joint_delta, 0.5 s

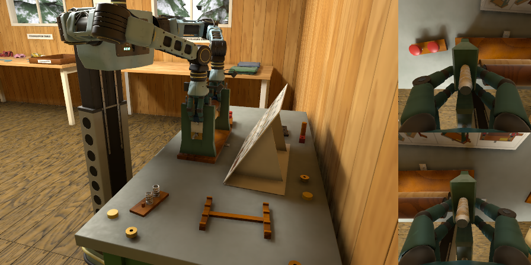R joints 95 22 -110 94 -86 72 -34, 455 -40 171, -1 1 -100, 25 -97 -1, 27, tips 18 -21 130, 19 22 131, -19 22 131, -19 -21 130. L joints 95 67 -110 125 -98 76 -18, 379 251 171, 0 0 -100, 25 -97 0, 27, tips 18 21 130, 19 -22 130, -19 -22 130, -19 21 130. Torso joints 761. Base. Camera 958 -882 481, -48 80 -36, 86 51 1

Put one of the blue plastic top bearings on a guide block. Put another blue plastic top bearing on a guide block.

R501499502497502502497504t500496500i500503500m500503500r500497500 L502499502497503502497504t500504500i500497500m500497500r500504500 B500500500
